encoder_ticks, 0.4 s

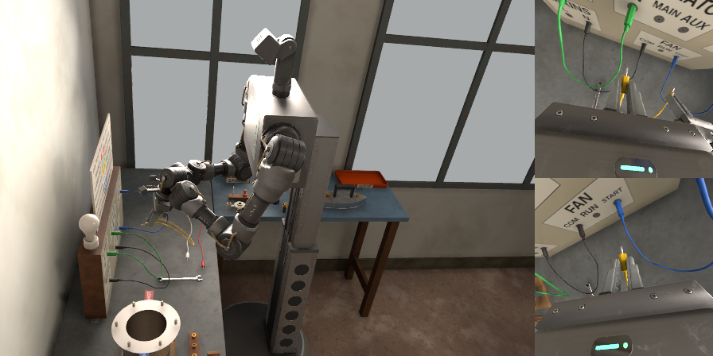R joints 2 6 -27 106 -9 -75 48, 477 -97 142, 48 17 -86, -11 -96 -26, 12. L joints 16 0 -33 110 -18 -106 56, 482 63 235, 38 2 -92, 8 -100 2, 12. Torso joints 941. Base. Camera 401 1463 1317, -20 -83 -52, -98 16 12
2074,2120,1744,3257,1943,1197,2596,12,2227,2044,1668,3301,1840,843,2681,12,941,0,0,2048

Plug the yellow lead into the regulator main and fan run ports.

2207,2039,1760,2968,1907,1344,2542,0,2330,2012,1674,3096,1834,962,2629,0,941,0,0,2048
